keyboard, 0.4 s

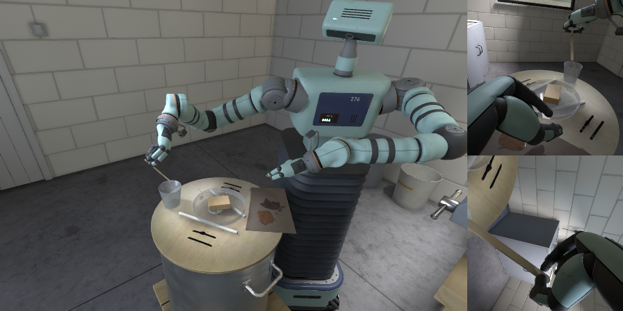R -236 357 589, -65 66 -37, 45 -5 -89, 1, tips 14 28 90, 16 47 91, 5 37 55. L 130 420 645, -52 64 56, 73 0 68, 6, tips 13 -26 105, 13 -52 105, 6 -37 62. Camera 1387, 1 48 87, 100 -2 0

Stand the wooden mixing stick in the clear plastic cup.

R> a9 f1 w7 k1 j2 x1 middle 0 1 -1
